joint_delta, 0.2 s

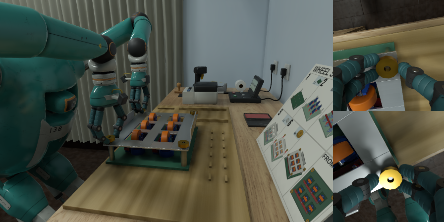R joints 126 70 -84 129 103 -82 -160, 394 -134 847, -2 0 -100, -42 -91 1, 24, tips 0 -21 145, 12 22 147, -12 19 147. L joints 150 71 -113 131 -73 66 158, 393 145 847, 0 0 -100, 22 98 0, 23, tips 0 20 146, 12 -20 147, -12 -20 147. Torso joints 335. Base. Camera 680 -649 1083, -22 93 -29, 98 22 -4

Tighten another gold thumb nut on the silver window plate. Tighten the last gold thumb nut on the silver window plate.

R500499500498500500529495t500502499i500496499m500497499 L498501503500499502486483t500484493i500511496m500511496 B500500500
